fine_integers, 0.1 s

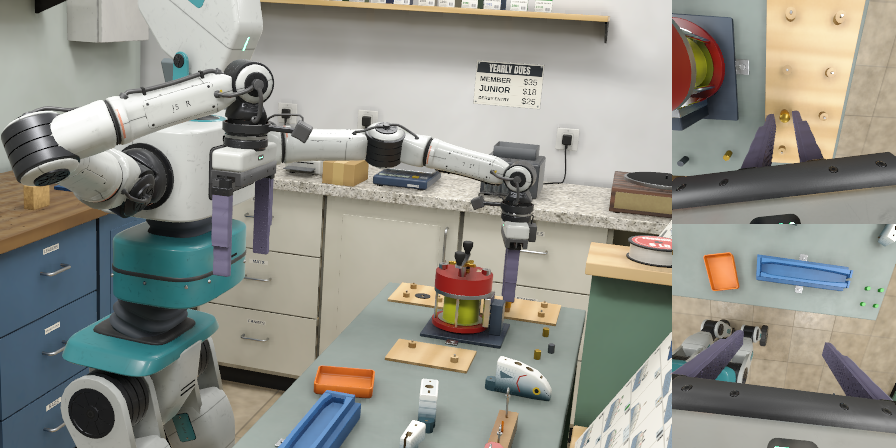R 320 -340 271, 0 0 -100, 0 -100 0, 128. L 621 403 48, 0 0 -100, -23 97 0, 27. Base. Camera 877 -1585 654, -31 92 -23, 94 33 5
32004,-33979,27124,31383,-19,20,12800,62138,40333,4760,3602,-31199,-36,2750,0,0,0

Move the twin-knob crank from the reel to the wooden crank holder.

32000,-33983,27129,31384,-19,23,12800,61972,40015,8480,1713,-31364,-33,3050,5,2,2
